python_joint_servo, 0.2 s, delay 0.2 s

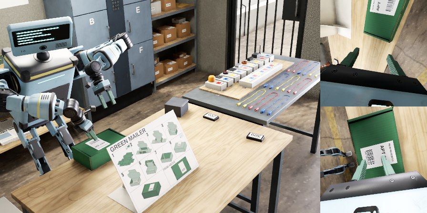R joints 129 24 -110 79 -60 59 -45, 592 -56 121, 1 42 -91, 100 1 1, 43. L joints 147 32 -109 117 -100 73 -2, 527 117 216, 50 1 -86, -86 -2 -50, 80. Torso joints 389. Base. Camera 1955 -886 1021, -65 63 -44, 71 70 -5
right.servo_j([2.256, 0.419, -1.912, 1.375, -1.044, 1.022, -0.793])
right.gripper.move(0.043)
left.servo_j([2.565, 0.562, -1.900, 2.038, -1.752, 1.282, -0.041])
left.gripper.move(0.080)
torso.move(0.389)
base.move(0.000, 0.000, 0.000)

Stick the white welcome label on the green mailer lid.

right.servo_j([2.332, 0.620, -1.897, 1.504, -1.023, 1.110, -0.841])
right.gripper.move(0.068)
left.servo_j([2.563, 0.559, -1.902, 2.039, -1.756, 1.284, -0.034])
